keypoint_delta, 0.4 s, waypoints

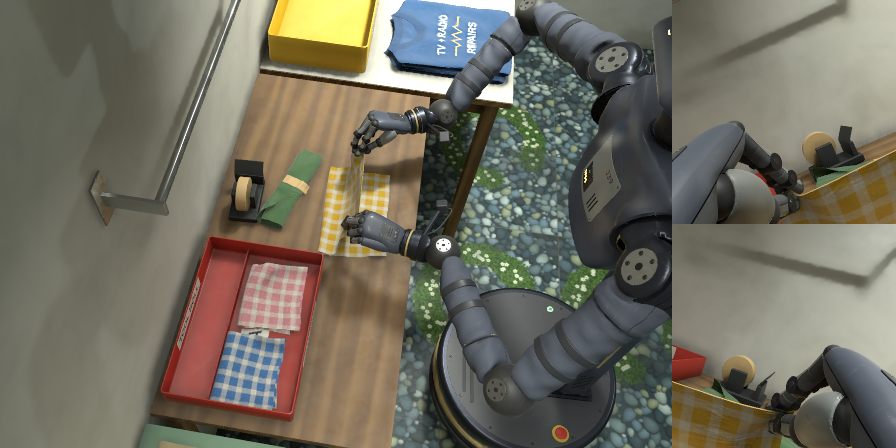R 95 1217 1001, -67 64 -39, -71 -70 8, 0, tips 14 39 126, 24 49 125, 8 51 127, -10 43 56, -22 42 51. L 72 1216 787, -62 68 40, 71 70 -8, 0, tips 14 -38 125, 24 -47 125, 7 -50 126, -10 -43 56, -22 -42 51. Base. Camera 2099, 3 84 54, 100 -3 0

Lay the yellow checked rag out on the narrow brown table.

R528532497496497500497497500t502518494i498495498m498492496r500500500l500500500 L529531496498498502499497501t502484494i498505498m498508496r500500500l501501501 B500500500
